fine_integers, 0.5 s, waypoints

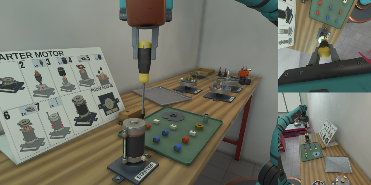R 540 391 293, 0 0 -100, -96 -30 0, 30. Camera 387 825 339, 34 -90 -29, -93 -36 3
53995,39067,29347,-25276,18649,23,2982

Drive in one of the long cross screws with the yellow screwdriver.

53826,38961,28788,-29958,9449,21,2281
